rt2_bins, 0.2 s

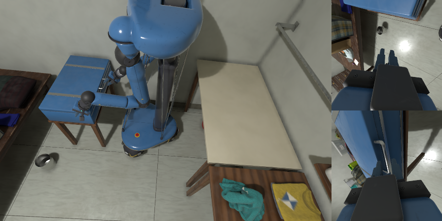R 357 -116 179, 71 0 -70, -70 0 -71, 28. L 418 289 281, 50 0 -86, -86 0 -50, 14. Base. Camera -73 859 1215, -6 -58 -81, -99 -4 10

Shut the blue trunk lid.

0 122 124 142 127 134 128 179 128 128 128 128 128 128 216 128 128 128
